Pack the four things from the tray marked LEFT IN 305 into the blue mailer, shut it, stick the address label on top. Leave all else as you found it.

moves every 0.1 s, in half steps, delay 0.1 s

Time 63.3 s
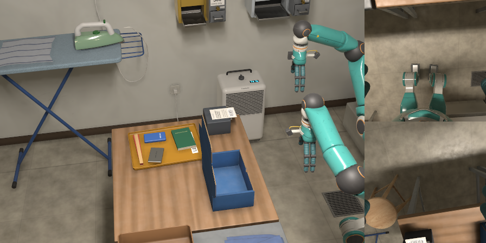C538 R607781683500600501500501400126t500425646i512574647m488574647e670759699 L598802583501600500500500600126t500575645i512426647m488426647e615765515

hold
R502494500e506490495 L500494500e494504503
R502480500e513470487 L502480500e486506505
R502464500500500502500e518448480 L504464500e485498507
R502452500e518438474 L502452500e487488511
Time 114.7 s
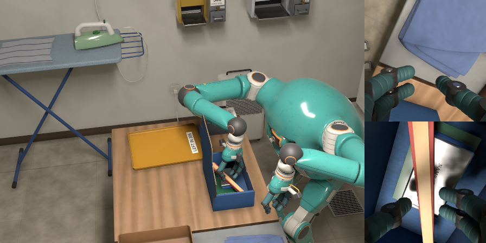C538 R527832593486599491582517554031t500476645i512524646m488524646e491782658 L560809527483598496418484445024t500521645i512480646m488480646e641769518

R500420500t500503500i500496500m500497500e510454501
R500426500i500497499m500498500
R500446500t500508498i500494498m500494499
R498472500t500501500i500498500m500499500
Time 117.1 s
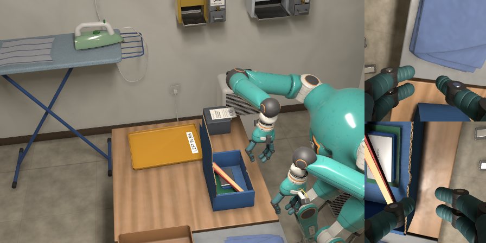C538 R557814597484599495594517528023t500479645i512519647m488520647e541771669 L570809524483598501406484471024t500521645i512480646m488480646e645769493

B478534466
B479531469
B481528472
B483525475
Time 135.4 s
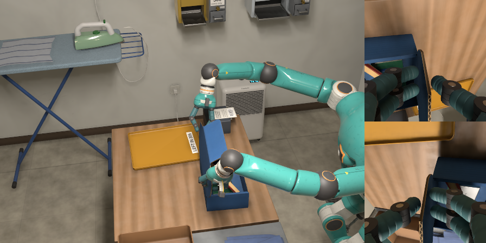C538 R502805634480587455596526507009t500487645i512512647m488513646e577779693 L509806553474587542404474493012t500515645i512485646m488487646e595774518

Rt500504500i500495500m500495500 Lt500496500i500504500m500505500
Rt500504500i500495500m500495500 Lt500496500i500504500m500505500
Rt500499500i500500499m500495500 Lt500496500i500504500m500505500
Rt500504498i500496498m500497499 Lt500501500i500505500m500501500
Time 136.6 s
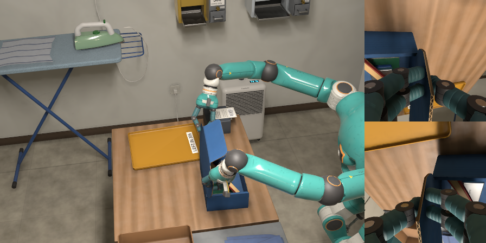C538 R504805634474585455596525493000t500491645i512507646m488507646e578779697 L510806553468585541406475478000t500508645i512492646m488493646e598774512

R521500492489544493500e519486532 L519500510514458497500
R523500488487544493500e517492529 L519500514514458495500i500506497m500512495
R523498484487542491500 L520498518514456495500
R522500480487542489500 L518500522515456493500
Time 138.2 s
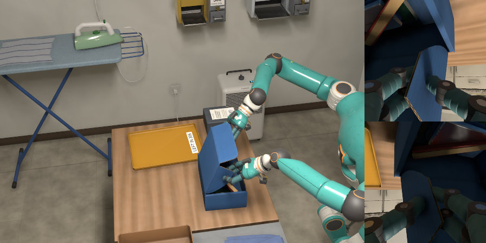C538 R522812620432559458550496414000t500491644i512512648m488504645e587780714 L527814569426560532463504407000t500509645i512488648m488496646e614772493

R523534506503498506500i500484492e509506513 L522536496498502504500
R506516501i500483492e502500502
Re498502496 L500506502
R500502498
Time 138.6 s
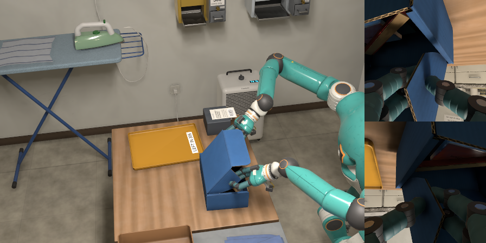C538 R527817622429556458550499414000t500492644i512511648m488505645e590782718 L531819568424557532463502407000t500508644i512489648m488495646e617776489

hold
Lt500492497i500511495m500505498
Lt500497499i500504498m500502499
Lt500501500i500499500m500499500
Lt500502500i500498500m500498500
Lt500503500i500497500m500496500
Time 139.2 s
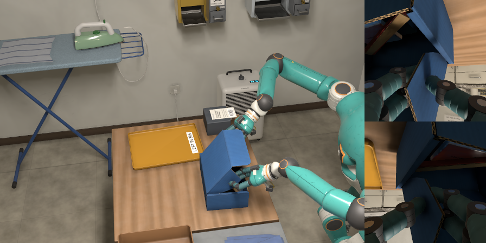C538 R527818622429557458551498414000t500492644i512511648m488505645e590783718 L531819568424557532463502407001t500509644i512488648m488495646e617776489

Rt500510496i500482492m500496499 Lt500504500i500496500m500495500
Lt500506500i500496499m500492500
R500502496 Lt500507500i500498499m500493500
Lt500507501m500495501
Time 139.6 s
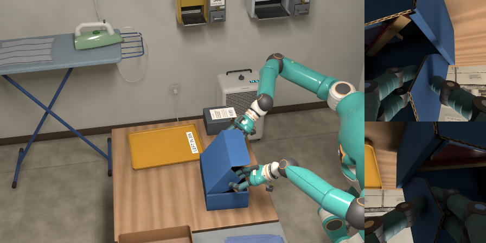C538 R527817622429556457551498414000t500492644i512511648m488505646e590783718 L531819569425557532462502407010t500514645i512484648m488490646e617776489

Lm500497501
L502498500t500503501
L516482502500500496500t500501501
L534466501501502490500
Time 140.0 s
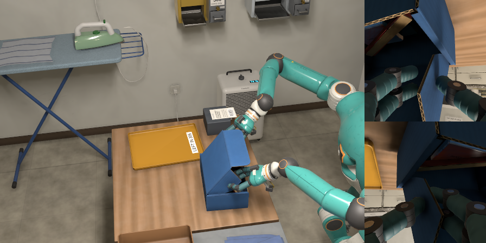C538 R527817622429557457551498414000t500492644i512510648m488505646e590783718 L531819569425557532462502407020t500521646i512484647m488485647e617776489

L539456490504504482500t500498500e533458489
L532456475507506471500t500499499i500505500m500504500e535466487
L506464459509506463500t500499499m500505500e519490490
L483474447510508457500i500505500m500505500e494516499
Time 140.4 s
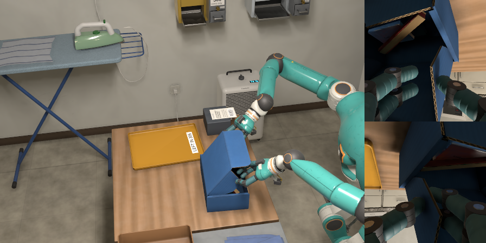C538 R527817621429556457551498414000t500492644i512509648m488506646e590783718 L538811567433566535461509408019t500521646i512484647m488485647e623769487

L460480456512510457500i500506500m500506500e465522517
L436486480511510465500i500505500m500505500
L418490500507508471500i500506500m500506500
Rt500510496i500484491 L421494510506506475500t500499500i500501500m500501500
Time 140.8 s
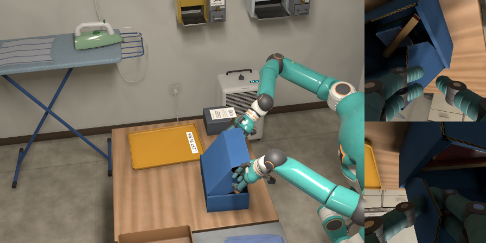C538 R527817621429557457551498414000t500492644i512509648m488506646e590783718 L531806558457579544460528412013t500521645i512491647m488491647e616772491

L433498514506504481500t500495498i500503498m500503498
L441498518505502485500t500490497i500506497m500505497
L444498519503502486500t500487496i500509496m500506497
L449504535503502486500
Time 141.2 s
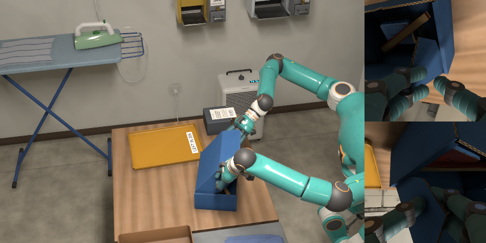C538 R527817621429556458551498414000t500492644i512512648m488506646e590783718 L516805561472582550462538416002t500517644i512495645m488499644e601774508

L460518568503502486500t500493498i500505498m500503500
L475530591501502488500t500498500i500499501m500499501
Rt500514494i500484493m500493496 L493538591499502490500t500503501i500493503m500495503
L506538564t500502501i500494503
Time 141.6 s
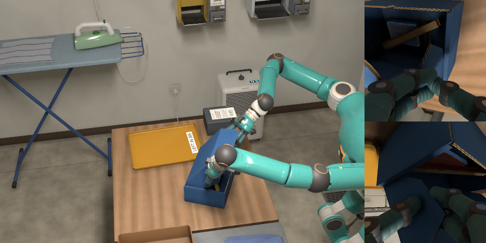C538 R527818622428557460548499413006t500485647i512508646m488507647e590783718 L508807570482583554464545418000t500512643i512504643m488503643e591775529

L518536542t500500501
L521530528
hold
L505512530t500498500
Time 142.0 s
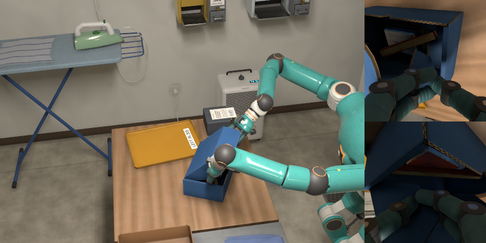C538 R526819624428558462546499411002t500483647i512497642m488507647e591783718 L511812575484582554465547419000t500514645i512504644m488504643e591778526

hold
hold
hold
L502508520
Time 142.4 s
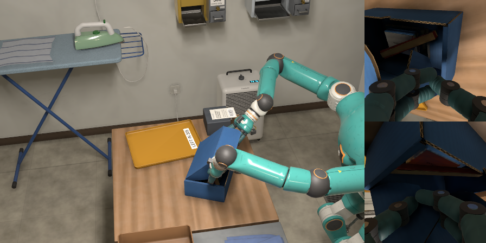C538 R526819624428558462546498411002t500483647i512497642m488507647e591783718 L512812575484582555465547419000t500513645i512504644m488504643e591778525

L503506512
L504504502
L503502492
L504500484494498501500
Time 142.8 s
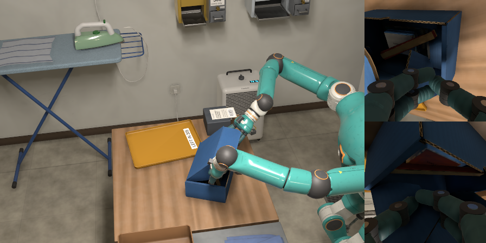C538 R526818623429558461547498412002t500483647i512497642m488507647e590783718 L512812574485583554465547419000t500513645i512502644m488504643e592778523

L504498478
L505498471
L507498465t500494498i500503499m500499501
L506496459t500490496i500506497m500503499
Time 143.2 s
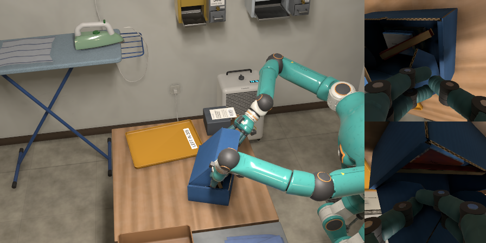C538 R527818622430558459549498413000t500490645i512498642m488508647e590783717 L514812568484583553465546418000t500512645i512499645m488502644e593778520

L506492455t500490496i500507497m500504498
L508488453t500497499i500501499m500501500
L508488457t500502501i500498501m500497501
L505490467
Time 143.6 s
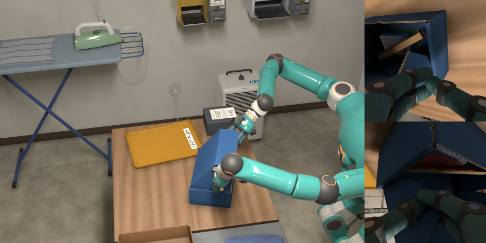C538 R527818621430557458551499414000t500492644i512499643m488507646e590783717 L515810559484584552465545418000t500509644i512500645m488501645e596777515

L502492478
L501496488
Lt500496498i500503499m500503499
Lt500491496i500506497m500507497
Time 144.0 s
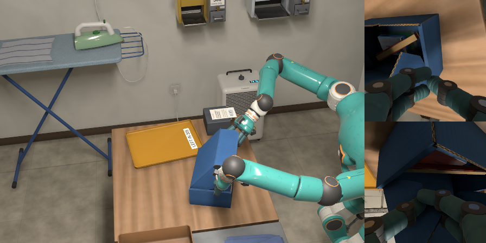C538 R527818621430557458551499414000t500492644i512499643m488507646e590783717 L516808555484584552465545418000t500509644i512500645m488499645e597776513

Lt500491496i500507497
L500500500t500498499i500501499m500501499
L502500498t500503501i500498501m500498501 B501501499
R500502496500498500500 L504500496500498500500 B501502497
R499502492 L507502493 B502504494
R501502490500496500500 L511500491500496500500t500499499i500501499m500501499 B502505491
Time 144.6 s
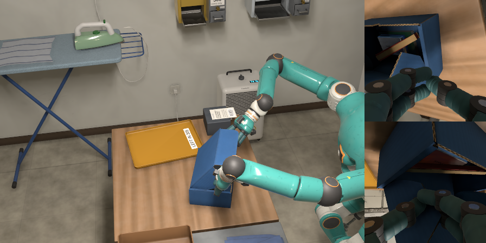C538 R527818621430557458551499414000t500492644i512499643m488507646e590783717 L516808555484584552465545417000t500510644i512499646m488499645e597776512

R501500488500494500500 L513500487500496500500t500493497i500505497m500505497 B503507489
R503500488500494500500t500510495i500499500 L515500487500494500500t500490496i500507497m500507497 B504509487
R503502486500494500500 L517500484500494500500t500494497i500504498m500504498 B505510484
R504502484500492500500 L520502480500494498500t500502501i500499501m500499501 B505511483
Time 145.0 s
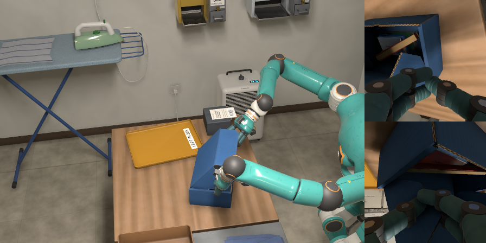C538 R527818621430557458551499414000t500492644i512499643m488507646e592783716 L516808555484584552465544417000t500508643i512500645m488500644e596776507

R504502484498490500500m500490496 L522500482500492500500t500503501i500498501m500498501 B505512481
R504500482498490500500 L524500480502492500500 B506513480
R504500480500490500500 L526500477502492500500 B506514479
R504500480500490500500 L526502477500492500500t500496499i500503499m500503499 B506515478
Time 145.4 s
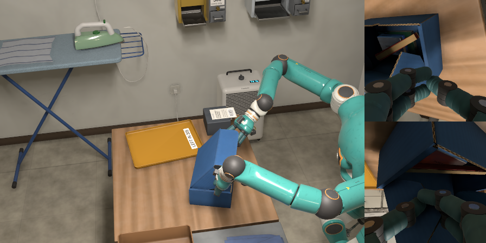C538 R527818621430557457551499414000t500492644i512500643m488507646e596784715 L516808555484584552465545417000t500510644i512499646m488499645e593776499

R506500481500490500500 L528500477500490500500t500491496i500506497m500506497 B506515477
R506500481500490500500e495494492 L528500477500490500500t500491496i500507497m500507497 B507515477
R504500480500490500500 L528500477500490500500t500498499i500502499m500502499 B507515477
R504502480500492500500t500511495 L526500477500492498500t500503501i500498501m500498501e529492469 B507515477
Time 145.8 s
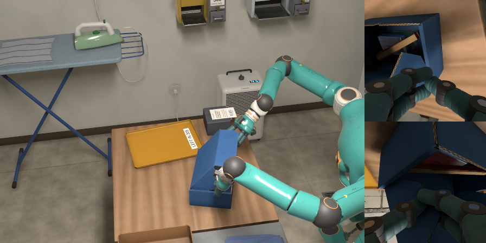C538 R527818621430557457551499414000t500492644i512500643m488507646e600783713 L516808554483584552466545417000t500508643i512500645m488500645e590775490

R504502482500492500500 L526500477500492498500e527492471 B506514478
R504502482498490500500 L524500480500492500500e527494471 B506514479
R504502484498490500500i500498499 L524502482500492500500e527498471 B506513480
R504502484500492500500 L522500482500492500500t500496498i500503498m500503498e528494473 B506512481
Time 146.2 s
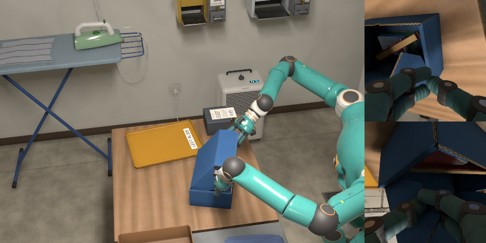C538 R527817621430557458551499414000t500493644i512500643m488507646e604783711 L516808554484584552466545417000t500510644i512499646m488499646e585774483

R503502486500492500500 L520500482500494500500t500491496i500506496m500506496 B505511482
R503502488500492500500 L519500484500494500500t500491496i500507496m500507496 B504510484
R503500490 L515500489500494500500t500498500i500501500m500502500 B504509487
R501500490500496500500 L513500491500496500500t500503501i500498501m500498501 B503507489
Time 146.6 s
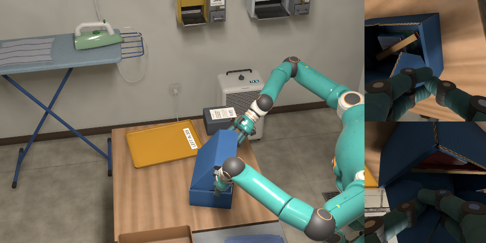C538 R527818621430557457551499414000t500493644i512500643m488507647e607783710 L516808554484584552466545417000t500508643i512500644m488500644e582773478

R501500490500496500500 L509500491 B502506491
R501500494500496500500 L507498493500498500500 B502504493
L506498495t500499500i500501500m500501500 B501502496
Lt500494498i500505498m500505498
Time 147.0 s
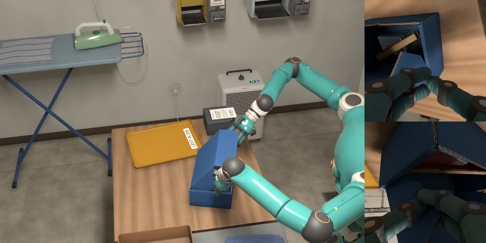C538 R527818621430557458551499414000t500493644i512500643m488507647e608783708 L516808554484584552465544417000t500510644i512499645m488499645e580773475

Lt500491496i500507497m500507497
hold
Lt500499500i500501500m500501500
Lt500503501i500498501m500498501
hold
